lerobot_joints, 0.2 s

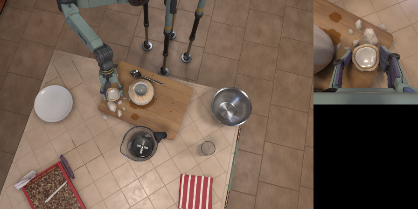R joints 18 101 -79 116 -94 68 35, 604 399 45, 21 49 -85, 91 -40 0, 72. Torso joints 613. Camera 601 824 1335, -12 -20 -97, -86 51 0
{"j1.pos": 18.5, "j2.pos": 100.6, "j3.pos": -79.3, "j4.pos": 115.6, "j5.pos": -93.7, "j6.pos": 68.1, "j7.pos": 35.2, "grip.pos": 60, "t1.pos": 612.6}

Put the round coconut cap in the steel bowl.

{"j1.pos": 18.4, "j2.pos": 101.0, "j3.pos": -78.7, "j4.pos": 115.2, "j5.pos": -93.0, "j6.pos": 68.5, "j7.pos": 35.0, "grip.pos": 52, "t1.pos": 612.6}
